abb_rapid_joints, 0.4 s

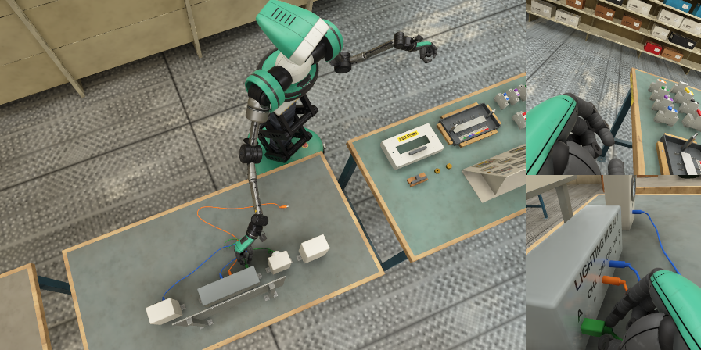R joints 24 37 22 57 -21 -54 108, 467 -772 48, 56 -35 -75, -45 -89 9, 2, tips 15 35 124, 16 60 125, 7 43 71, -10 40 64, -21 39 57. L joints 10 22 42 120 8 -76 73, 442 590 255, 82 1 -57, 0 -100 -2, 6, tips 18 -32 106, 18 -62 108, 6 -43 74, -10 -40 66, -22 -39 60. Torso joints 324. Base. Camera 754 -926 1948, -27 25 -93, 71 71 -1
T_ROB_R: MoveAbsJ [24.5,37.2,21.7,56.7,-21.3,-54.1,107.5], vmax, fine, tool0;
T_ROB_R: g_MoveTo 1.8;
T_ROB_R: Set_thumb [14.9,34.9,124.0];
T_ROB_R: Set_index [15.8,60.2,124.8];
T_ROB_R: Set_middle [6.6,43.2,71.3];
T_ROB_R: Set_ring [-9.9,40.1,63.7];
T_ROB_R: Set_little [-21.2,39.2,57.3];
T_ROB_L: MoveAbsJ [9.8,21.7,42.4,119.6,7.7,-75.5,73.0], vmax, fine, tool0;
T_ROB_L: g_MoveTo 6.3;
T_ROB_L: Set_thumb [18.0,-31.5,106.1];
T_ROB_L: Set_index [17.8,-62.4,107.8];
T_ROB_L: Set_middle [6.2,-43.3,74.2];
T_ROB_L: Set_ring [-10.3,-40.0,65.8];
T_ROB_L: Set_little [-21.6,-38.7,59.7];
Set_torso [323.7];
Set_base [0.0,0.0,0.0];

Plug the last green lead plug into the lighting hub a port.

T_ROB_R: MoveAbsJ [21.4,37.0,23.8,63.4,-19.3,-57.8,105.2], vmax, fine, tool0;
T_ROB_R: g_MoveTo 6.8;
T_ROB_R: Set_thumb [15.2,32.1,124.9];
T_ROB_R: Set_index [15.1,63.4,125.2];
T_ROB_R: Set_middle [6.6,43.6,74.4];
T_ROB_R: Set_ring [-9.9,40.1,65.7];
T_ROB_R: Set_little [-20.9,39.5,58.3];
T_ROB_L: MoveAbsJ [9.7,21.7,42.5,119.7,7.7,-75.5,72.9], vmax, fine, tool0;
T_ROB_L: g_MoveTo 6.4;
T_ROB_L: Set_thumb [18.0,-31.3,106.1];
T_ROB_L: Set_index [18.1,-62.8,107.5];
T_ROB_L: Set_middle [6.6,-43.7,73.6];
T_ROB_L: Set_ring [-10.3,-40.1,65.7];
T_ROB_L: Set_little [-21.0,-39.2,59.5];
Set_base [-0.1,0.1,0.0];
